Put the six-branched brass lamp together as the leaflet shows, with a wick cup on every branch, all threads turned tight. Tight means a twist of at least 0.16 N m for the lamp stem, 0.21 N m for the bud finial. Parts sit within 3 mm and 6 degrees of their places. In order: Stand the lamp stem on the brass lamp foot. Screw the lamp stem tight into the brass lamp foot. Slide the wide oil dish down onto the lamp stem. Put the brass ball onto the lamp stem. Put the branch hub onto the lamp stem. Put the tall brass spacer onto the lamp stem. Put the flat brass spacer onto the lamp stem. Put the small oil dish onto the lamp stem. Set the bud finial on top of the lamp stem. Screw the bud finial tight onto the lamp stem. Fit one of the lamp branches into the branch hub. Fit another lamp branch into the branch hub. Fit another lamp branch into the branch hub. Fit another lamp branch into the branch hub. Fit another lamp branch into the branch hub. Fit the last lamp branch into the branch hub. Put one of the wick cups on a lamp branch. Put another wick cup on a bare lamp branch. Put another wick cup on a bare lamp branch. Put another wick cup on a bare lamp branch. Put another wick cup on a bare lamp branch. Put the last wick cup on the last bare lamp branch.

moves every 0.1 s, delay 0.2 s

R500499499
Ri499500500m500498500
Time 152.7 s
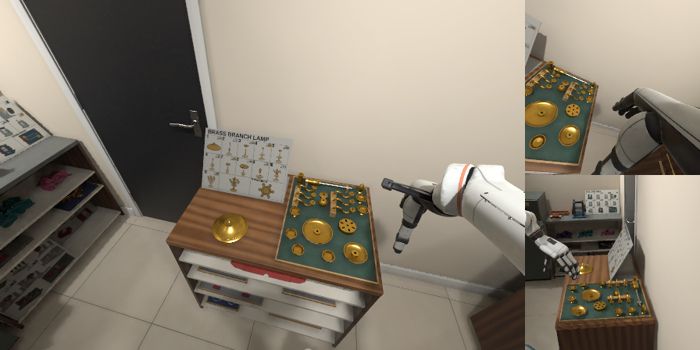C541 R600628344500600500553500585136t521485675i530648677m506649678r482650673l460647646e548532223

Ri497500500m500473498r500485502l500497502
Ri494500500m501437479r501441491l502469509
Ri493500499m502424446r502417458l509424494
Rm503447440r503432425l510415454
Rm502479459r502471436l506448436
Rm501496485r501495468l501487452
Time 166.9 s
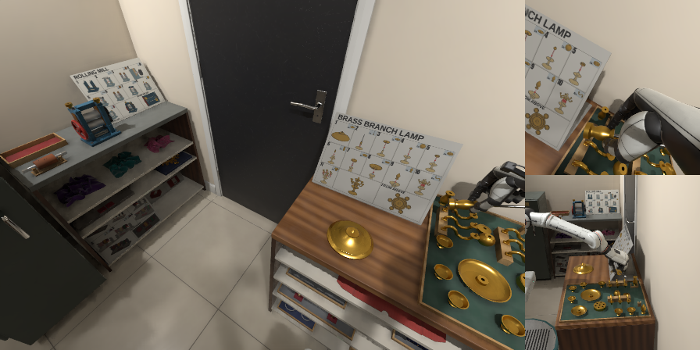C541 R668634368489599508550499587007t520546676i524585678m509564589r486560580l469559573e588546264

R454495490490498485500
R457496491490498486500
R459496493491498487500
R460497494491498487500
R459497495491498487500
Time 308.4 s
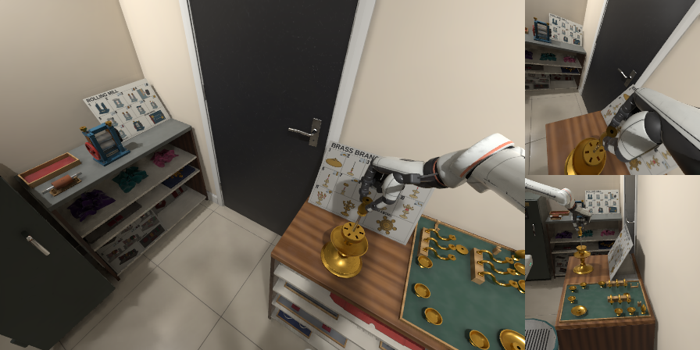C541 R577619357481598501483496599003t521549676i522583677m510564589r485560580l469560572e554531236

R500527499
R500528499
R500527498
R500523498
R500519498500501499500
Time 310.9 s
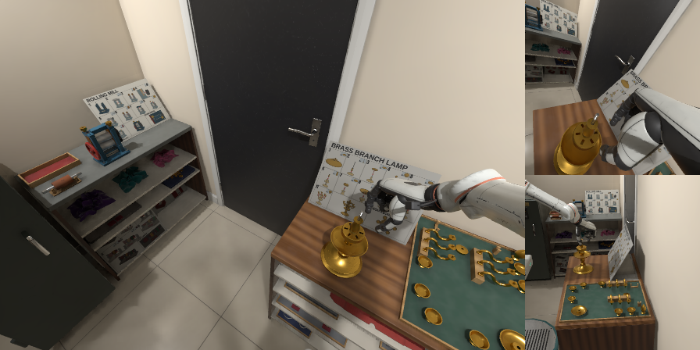C541 R592640359483599502487496599029t521531677i521601678m509562605r486557594l470555584e561533247

R552509503500506497500
R552511503501506496500
R550512503501506496500
R550513502500507496500
R550514502500507496500
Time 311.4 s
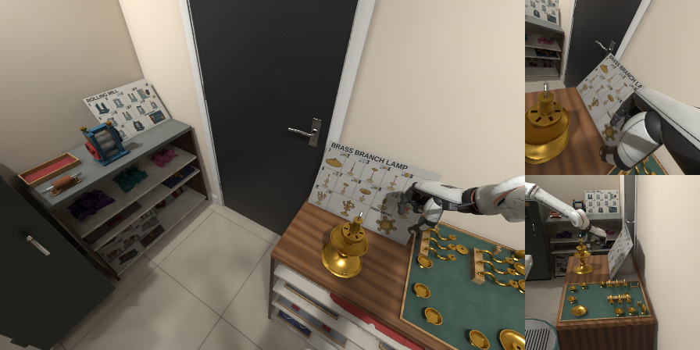C541 R621645362487599503497496600029t521531677i521601678m509562605r486557594l470555584e573537256

R550515502500507496500
R549516502500507496500
R550518502500507496500
R548518502500507496500
R549520502500507496500
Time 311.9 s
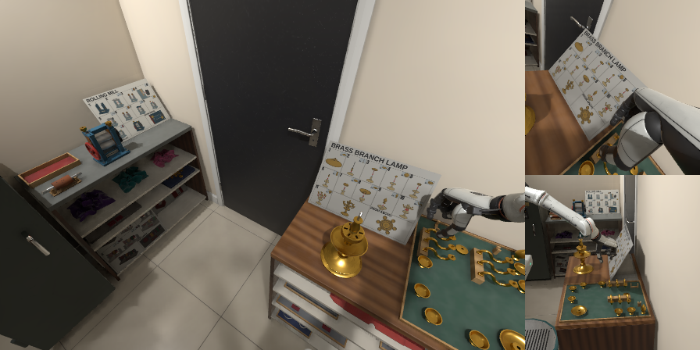C541 R648654363492600503509498600029t521531677i521601678m509562605r486557594l470555584e586545264

R547520502500506496500
R547522502500506496500
R545523502501505496500
R540524502501504497500
R535523502500504497500
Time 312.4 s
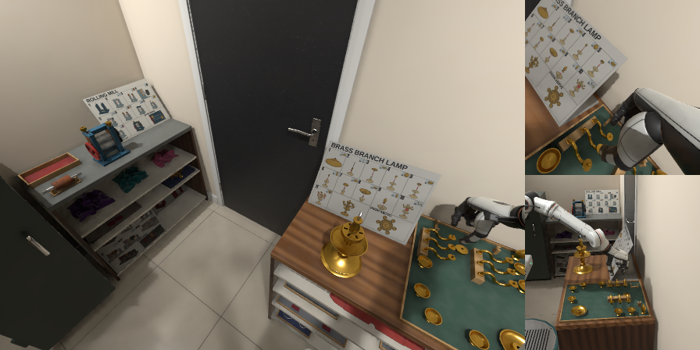C541 R675666364496600502520498598029t521531677i521601678m509562605r486557594l470555584e601558271

R528522501500504497500
R521520501501503497500
R513517501
R506513501
R502507501
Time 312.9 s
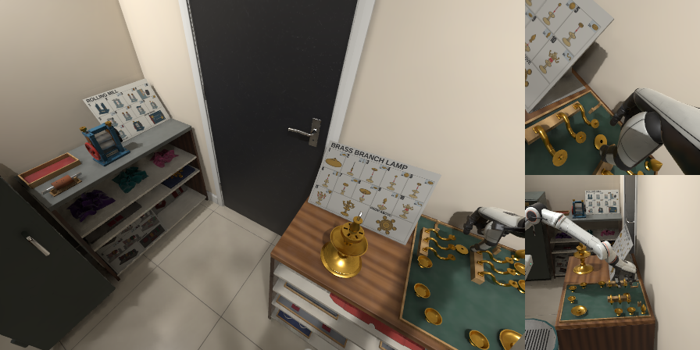C541 R692678365499600502526498597029t521531677i521601678m509562605r486557594l470555584e612572275

hold
R499499500500501499500
hold
hold
hold
